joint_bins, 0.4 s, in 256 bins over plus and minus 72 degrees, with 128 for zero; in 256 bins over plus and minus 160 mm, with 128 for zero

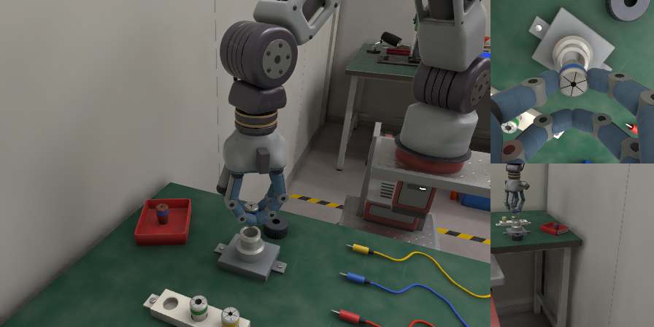R joints 32 32 100 0 48 -158, 782 -303 880, 0 0 -100, -58 81 0, 18, tips 18 -16 146, 18 18 146, -18 4 141, -18 -5 141. Torso joints 336. Base. Camera 1200 -150 1213, -82 -33 -48, -38 93 1

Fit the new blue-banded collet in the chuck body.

128 128 129 128 127 128 6 128 128 128 128 128 128 128 128 128 128 128 128 128 128 128 128
